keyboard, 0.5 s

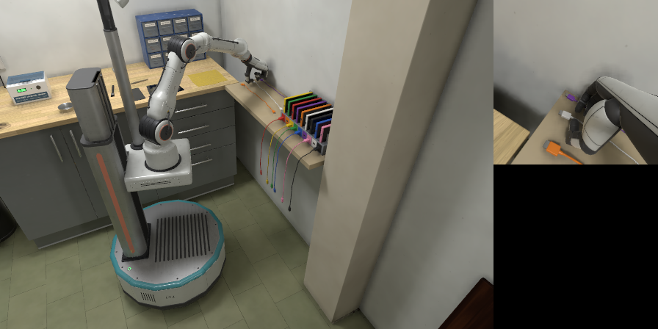R 43 815 1849, -4 99 15, 86 -4 51, 8, tips 24 46 154, 25 88 156, 9 62 104, -14 57 92, -30 56 83. Base. Camera 1728, -1 61 79, 100 1 0

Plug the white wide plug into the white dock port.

> d2 f10 s1 x5 middle 0 1 -1 ring 0 1 -1 little 1 -1 0
